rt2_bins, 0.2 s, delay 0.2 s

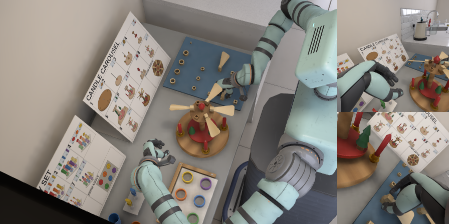R 335 -179 838, 0 6 -100, 100 -3 -1, 14, tips 13 21 105, 13 58 105, 5 37 63. L 424 198 1068, -34 -51 -79, -84 55 1, 16, tips 13 -25 105, 18 -54 105, 3 -53 105. Base. Camera 105 699 2453, 23 -41 -89, -93 -35 -8

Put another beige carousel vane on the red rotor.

0 128 128 128 128 128 128 247 128 131 128 128 126 128 128 128 128 128 128 128 128 128 128 203 128 128 128 128 128 128 128 128 128 128 128 128
